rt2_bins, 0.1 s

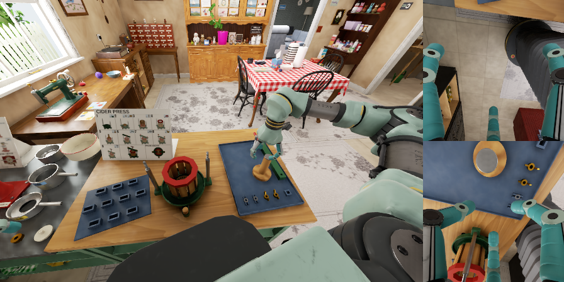R 398 -375 223, 0 1 -100, -90 44 0, 60, tips 0 -38 147, 32 19 146, -33 19 147. L 294 381 365, 0 0 -100, 36 -93 0, 142, tips 0 82 147, 71 -41 147, -71 -41 147. Base. Head -22 43. Camera 104 -21 673, 67 -27 -69, -37 -93 1

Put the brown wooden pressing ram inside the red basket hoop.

0 131 115 120 129 128 119 147 128 128 128 128 128 128 128 128 128 128 128 128 128 128 128 0 128 128 128 128 128 128 128 128 128 128 128 128 128 128
